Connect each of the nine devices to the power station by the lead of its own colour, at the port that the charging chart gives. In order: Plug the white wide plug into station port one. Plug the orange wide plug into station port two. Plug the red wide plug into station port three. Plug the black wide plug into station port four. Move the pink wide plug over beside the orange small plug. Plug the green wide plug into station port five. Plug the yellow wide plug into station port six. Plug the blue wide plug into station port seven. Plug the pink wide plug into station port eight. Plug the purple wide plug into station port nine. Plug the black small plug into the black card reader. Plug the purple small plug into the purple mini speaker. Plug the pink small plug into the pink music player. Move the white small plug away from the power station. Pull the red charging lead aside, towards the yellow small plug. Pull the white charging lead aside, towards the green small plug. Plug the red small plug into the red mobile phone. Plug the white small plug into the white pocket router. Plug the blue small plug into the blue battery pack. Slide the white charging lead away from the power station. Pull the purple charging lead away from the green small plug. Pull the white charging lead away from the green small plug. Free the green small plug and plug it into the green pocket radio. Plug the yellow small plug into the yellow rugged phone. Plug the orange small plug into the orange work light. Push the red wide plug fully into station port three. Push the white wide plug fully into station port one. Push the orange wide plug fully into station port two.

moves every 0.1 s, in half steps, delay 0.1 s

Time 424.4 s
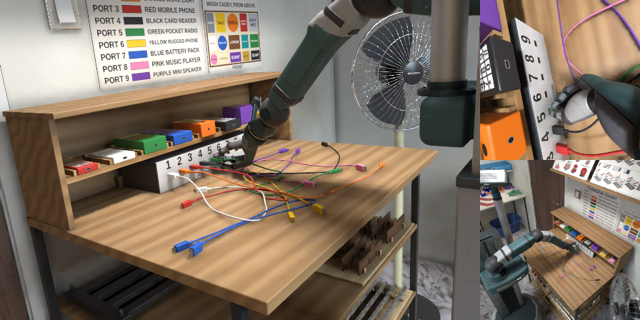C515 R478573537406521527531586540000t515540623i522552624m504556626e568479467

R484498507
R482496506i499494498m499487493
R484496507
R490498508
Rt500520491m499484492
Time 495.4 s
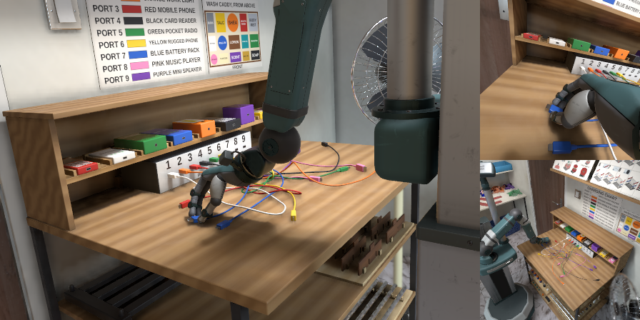C515 R471580449445583488457484589012t515534623i524560624m507563624e539458416

R497508495491518557500i499498500
R489508495494512552500
R483506494496506544500t499504499m500496499
R479504493497502530500i500499500m500495499
R479502493
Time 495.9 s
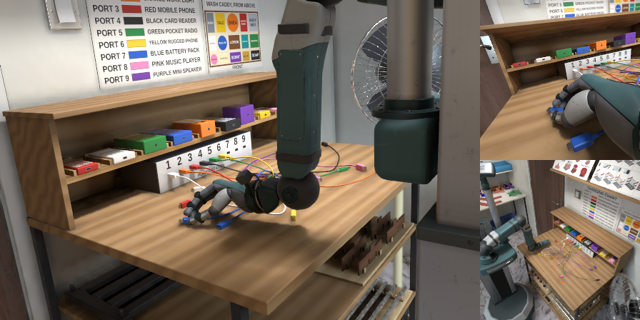C515 R467580448414550491477477594010t515536623i523558624m506563625e533475419

R484502496499498504500t499505499i500499500
Ri500499500m500495498
hold
Rt500506498i500499500m500494498
Ri500499500
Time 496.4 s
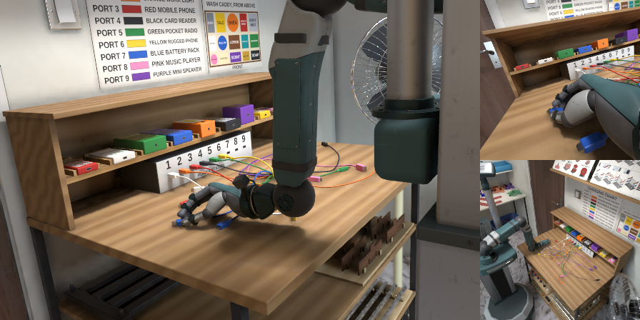C515 R465581447412547491477476594009t515536624i523556624m506562625e532478418

Rt500503499m500497499
Rt499500500i500501500m500499500
Rt499498500i500503500m500502500
Rt499496500i500505500m500504500
Rt500490500i500511500m500509499
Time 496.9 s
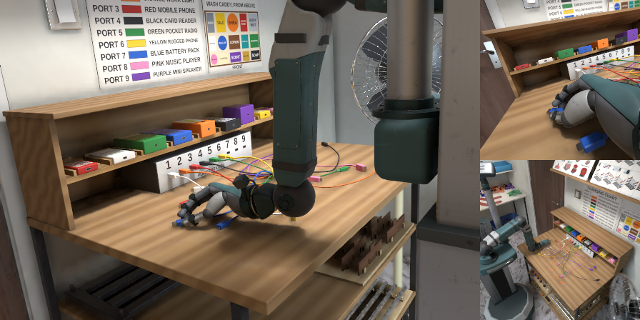C515 R465581447412547491477476594012t515534624i523558624m506564626e532478418

Rt500489501i501510501m500508500
Rt500488501i501508501m500504500
Rt500490500i501504501
Rt499492500
Rt498493500
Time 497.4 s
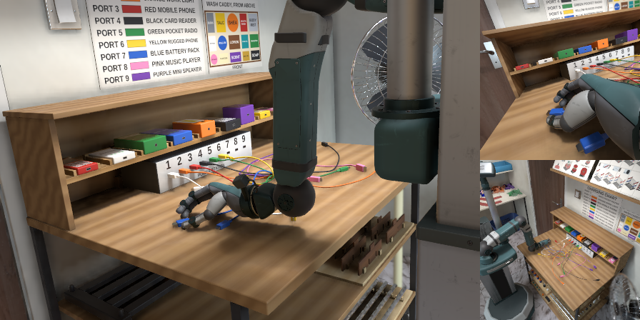C515 R465580447412547491477476594032t517523624i524569625m506571625e532478418

R502496499i500501500
R504486499t497496501
R516474504502502499500t498509501i500495500m500495500
R541464508505504495500t500513500i500495500
R557464509506506493500i500495500m500495500
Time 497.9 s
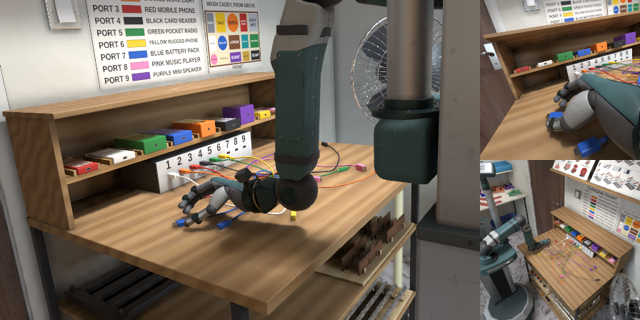C515 R469576448413549492478475594027t515525625i524566625m506567625e534473419

R559474510504506493500i500496500m500495500
R544486506503504495500t500503499m500498499
R522494503t500501500m500498500
Rt500502500i500498500m500499500
Rt500500501i500499500
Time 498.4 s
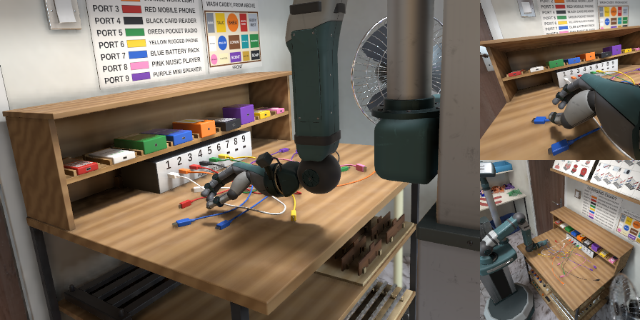C515 R478572449415552496480474594016t515532624i524562625m506563625e537467421

Rt500502499i500498499
Rt500499500i500501500
Ri500501500
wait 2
R485504501492500498500
R469512501486500497500
R450520503481500495500
R444524503477500495500
R454522504481500495500
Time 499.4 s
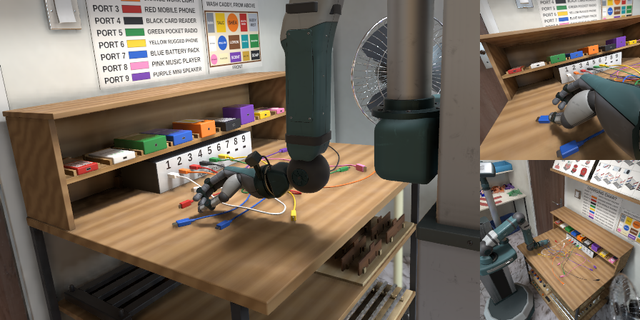C515 R472575449416553492479482596016t515531624i524562625m506563625e536467419

R473520502487500495500
R487518501
R498512501498500500500
R502506499
R503504497t498500500
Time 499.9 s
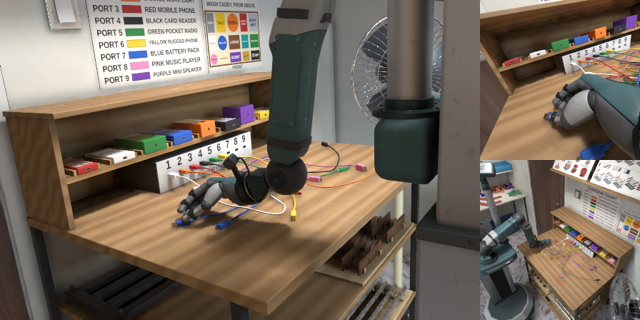C515 R465580450417554486479493598016t517531624i524562625m506563625e534470418

R504502493502498500500
R504502491504498501500
R504504491508496502500t497498500
R504502491510496502500t497499500
R504502491510496502500
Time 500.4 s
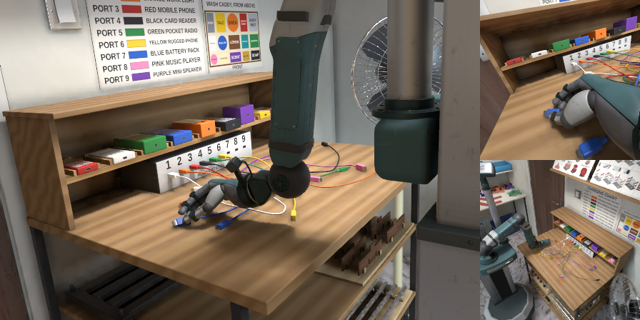C515 R466580448417554487478489597016t516531624i524562625m506563625e533471418

R504502493510496500500t498499500i500495500m500495500
R501500494509496498500t500499500
R499500494509496496500i500495500
R500500492509494496500i500495500m500494499
R500500492509494496500t501500500i500495500m500494500
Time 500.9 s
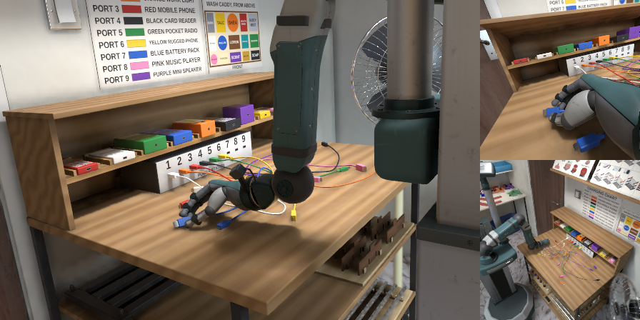C515 R466580446418556488474481595013t514530624i524557625m506559626e533472417

R499498494510494494500i500495500
R499498494510496494500i500495500m500494500
R499500496507496497500t500504499i499498499m500498498
R500496498t501510498i498496498m499496497
R500474500500500500500t501515496i498495497m499495496
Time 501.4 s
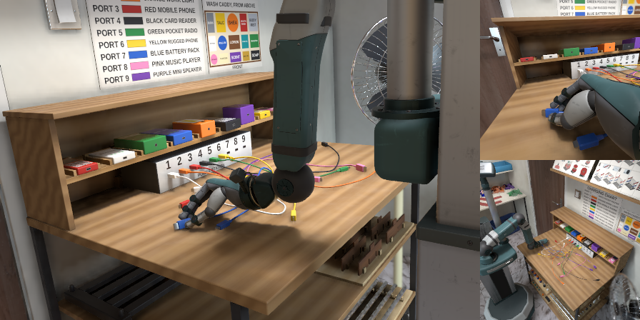C515 R466580445421560490470475592008t515530624i524552626m507554625e533471417

R500452500t501512497
R500460500t500510497i499495498m500494498
Ri499497499
hold
Rt499510497m499493497
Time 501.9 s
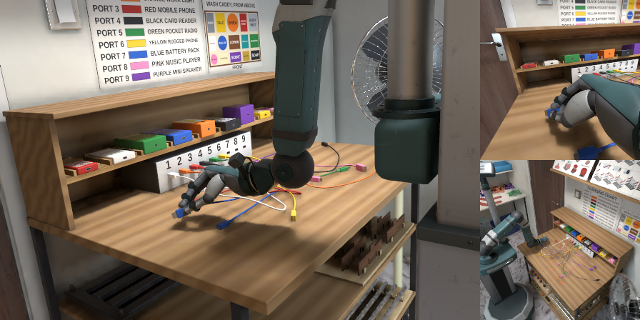C515 R466573445421560490470476592001t516535623i523549624m506553625e535465416

R500496500i500497499
R499482504
R499462512500502500500
R499438522500504500500
R499420529500504500500
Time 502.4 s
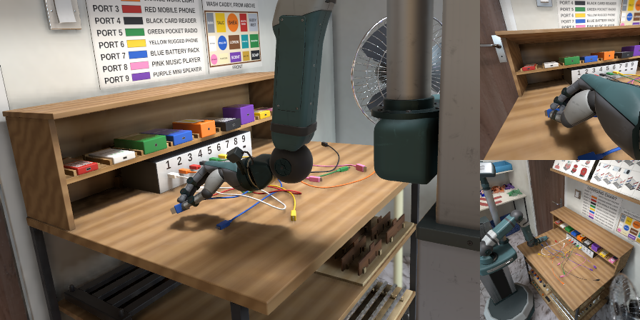C515 R466568447420560490471476592001t516535623i523549624m506553625e538459415

R500414535500506500500
R503418538500506500500
R504434534500506500500
R504454526500504500500
R503476515
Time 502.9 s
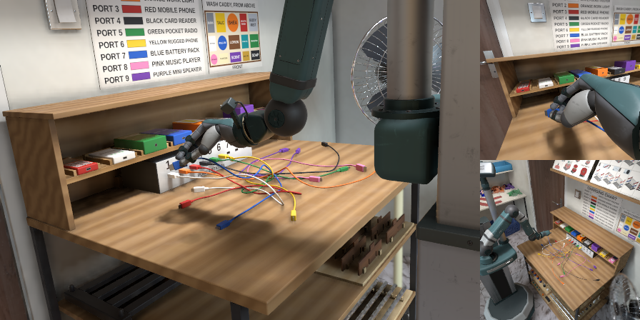C515 R466549455420560494475476594001t516535623i523548624m506553625e547445413

hold
Rt498510497i499499500m500493497
hold
hold
R500500500500500500500 B507500500
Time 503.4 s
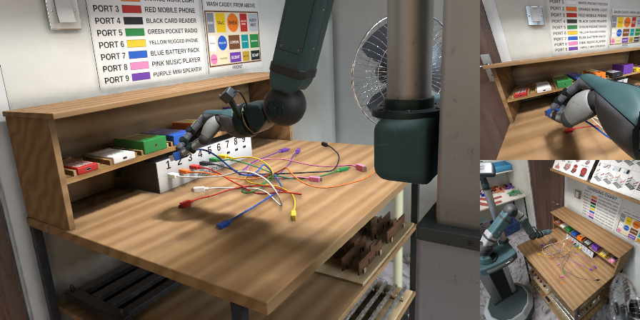C515 R467547456420560495476476594001t515535624i523549625m506553625e548444413

B520500500
B534500500
B546500500
R502498500 B555500500
Rt497511496i500498499m500492496 B561500501
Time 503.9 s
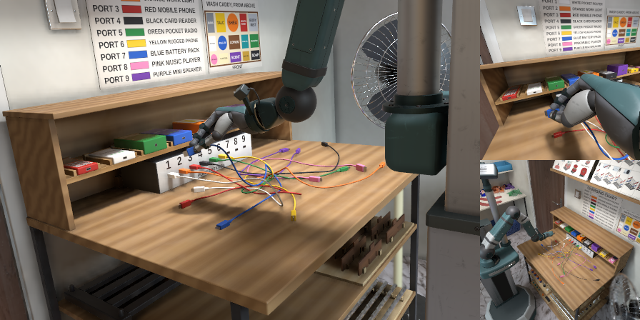C515 R476547469420560495476476594001t515535624i523549625m506553625e559444428

B563500500
B562500500
B557500500
B548500500
Ri500500501 B536500500
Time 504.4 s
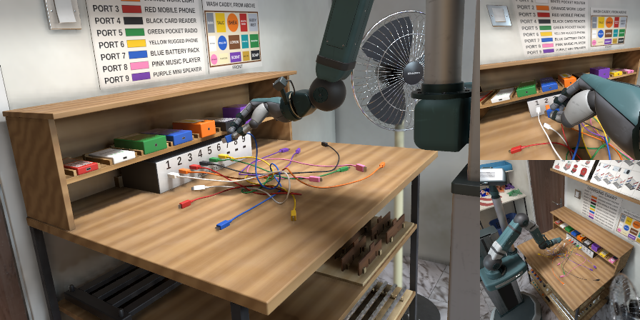C515 R495547494420560495476476594001t515535624i523548624m507553625e578444452

B522500500
R499500498
hold
hold
hold
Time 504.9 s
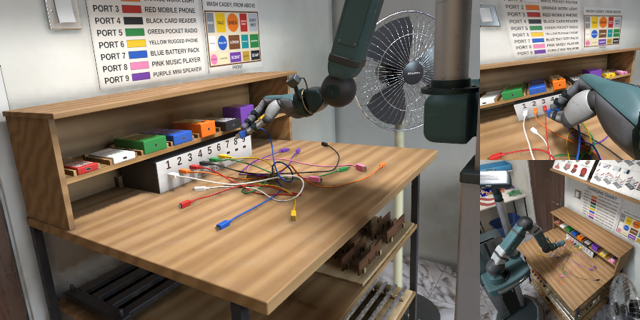C515 R500547499420560495476476594001t515535624i523549625m507553625e581444456

hold
hold
R499502512489506504500
R500506527476512507500
R500512543462520512500
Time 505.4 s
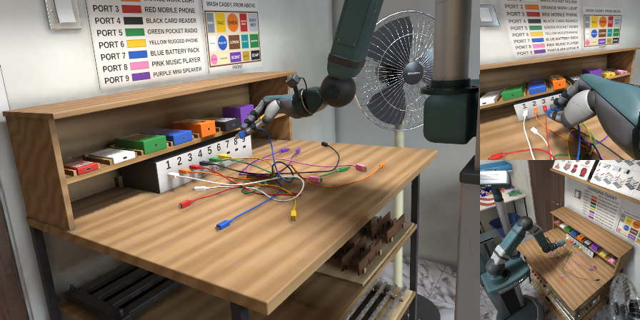C515 R500547501419558494479480596001t515535624i523548625m507553625e581445457

R502518554453528516500
R502524562447532516500t498512496i500499499m498491496
R501526564447534516500t498514495i500498499m498490495
R504530563449536517500t499516495i499498499m498489495
R506532563451536517500t499516494
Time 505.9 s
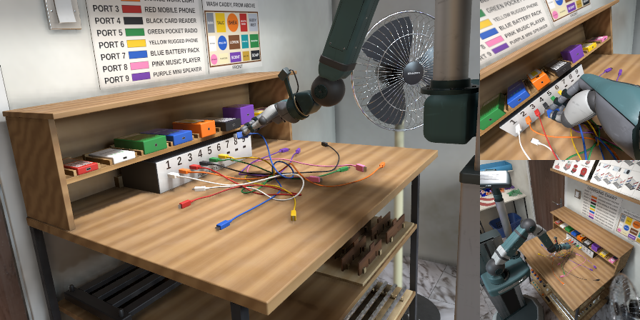C515 R499552515410543494504522597000t515535624i524548625m506553625e581450463

R506534563451538517500t499516494i499497499m499488494
R506536563451540517500m500488494
R506538563451540517500
R508540563453542516500
R508544561455542516500
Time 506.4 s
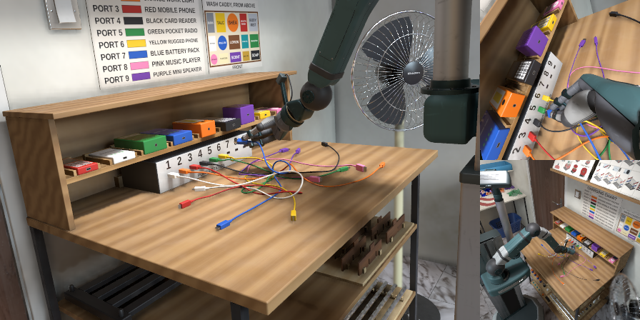C515 R499561531405529511528564572000t515536623i524548625m506553626e580459470

R505546559458542515500
R496542554466534513500
R487536548477524509500
R484526535489514504500
R484516523496504501500
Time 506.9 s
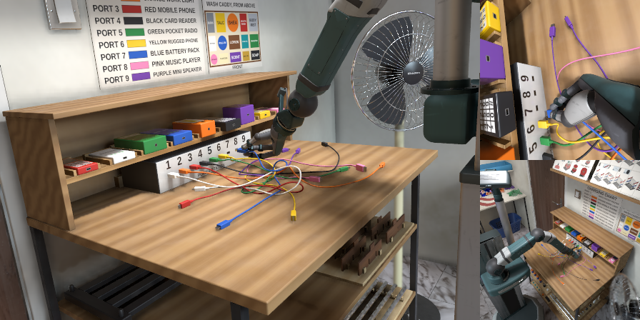C515 R497572546408525531536585539000t515536623i524548625m506553626e577471475

R489506512t497513496i500499500m499489494
Rt497510497i500501500m499490495
hold
hold
hold
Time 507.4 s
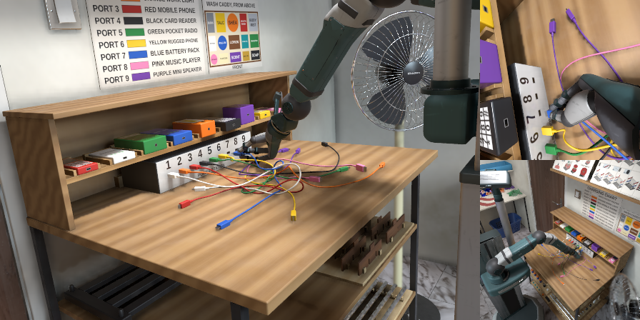C515 R495573548408525532536585538000t514535624i523547624m506553626e577474475

hold
hold
hold
R492498508497504503500
R484496517495508505500
R487498513495506503500
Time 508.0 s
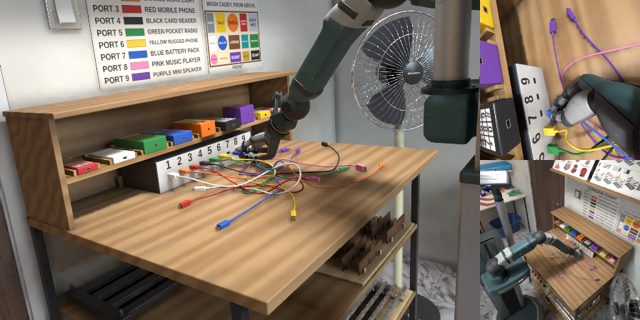C515 R494573550409524534536586536000t514535624i523546624m506553626e576475476

hold
hold
hold
R500502502
R497504503
